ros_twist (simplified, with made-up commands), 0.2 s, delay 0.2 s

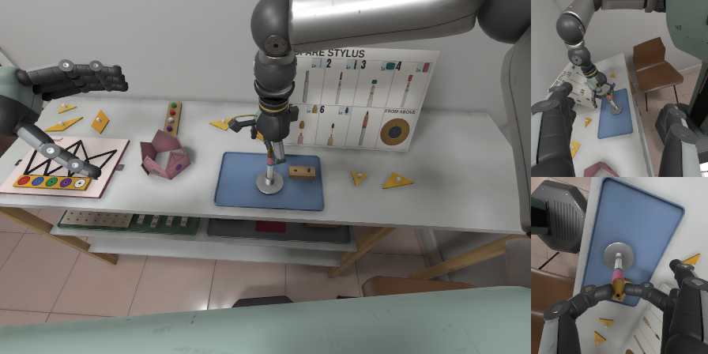R 508 -46 144, 0 1 -100, 97 26 0, 12, tips 0 -17 128, 23 77 145, 0 12 130, -23 84 143. L 405 224 362, -4 -93 -36, -90 19 -40, 126, tips 0 76 145, 23 -74 147, 0 -74 147, -23 -74 147. Camera 125 -3 604, 56 -4 -83, -7 -100 0

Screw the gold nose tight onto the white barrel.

right_twist: {linear: {x: -0.004, y: 0.003, z: 0.002}, angular: {x: 0.00, y: -0.04, z: 1.75}}
right_gripper: {position: 0.014}
right_thumb: {thumb_x: 0.000, thumb_y: -0.005, thumb_z: 0.005}
right_index: {index_x: 0.000, index_y: 0.000, index_z: 0.000}
right_middle: {middle_x: 0.000, middle_y: 0.010, middle_z: 0.000}
right_ring: {ring_x: 0.000, ring_y: -0.010, ring_z: 0.002}
left_twist: {linear: {x: 0.000, y: 0.000, z: 0.000}, angular: {x: 0.00, y: 0.00, z: 0.00}}
left_gripper: {position: 0.126}
left_thumb: {thumb_x: 0.000, thumb_y: 0.000, thumb_z: 0.000}
left_index: {index_x: 0.000, index_y: 0.000, index_z: 0.000}
left_middle: {middle_x: 0.000, middle_y: 0.000, middle_z: 0.000}
left_ring: {ring_x: 0.000, ring_y: 0.000, ring_z: 0.000}
